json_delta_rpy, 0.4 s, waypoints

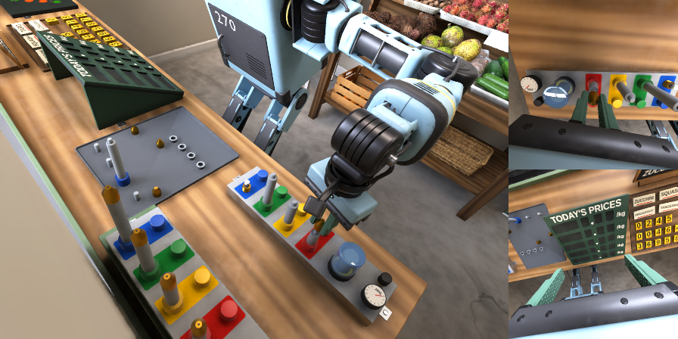R 439 -193 374, 0 0 -100, 0 -100 0, 110. L 406 591 123, 0 0 -100, -20 -98 0, 19. Base. Camera 739 676 575, -53 -43 -73, -72 68 12

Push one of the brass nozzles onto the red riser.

{"right": {"position": {"x": -0.7, "y": 0.1, "z": 0.9}, "rotation": {"roll": -0.1, "pitch": 0.2, "yaw": 0.0}}, "left": {"position": {"x": 0.0, "y": 0.1, "z": -2.7}, "rotation": {"roll": -0.2, "pitch": -0.2, "yaw": 0.0}, "grip": 0.10}, "base": {"forward": -0.7, "left": 0.2, "turn_left": 0.0}}
